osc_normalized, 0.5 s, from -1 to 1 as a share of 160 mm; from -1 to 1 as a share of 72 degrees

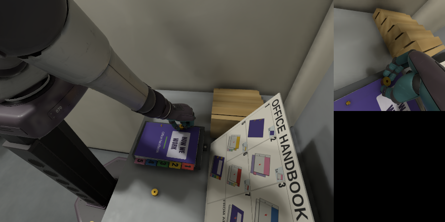R 428 132 62, 0 0 -100, 79 61 0, 17, tips 15 30 124, 23 63 125, 7 62 126, -10 40 66, -22 39 60. Base. Camera 535 -267 586, -25 64 -72, 97 22 -13

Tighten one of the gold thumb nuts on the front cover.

[0.000, -0.002, 0.001, 0.000, 0.000, 0.000, 1.00, 0.007, 0.073, -0.024, -0.004, -0.048, -0.011, -0.005, -0.051, -0.018, 0.000, 0.001, -0.019, 0.002, 0.000, -0.020, 0.000, 0.000, 0.000]
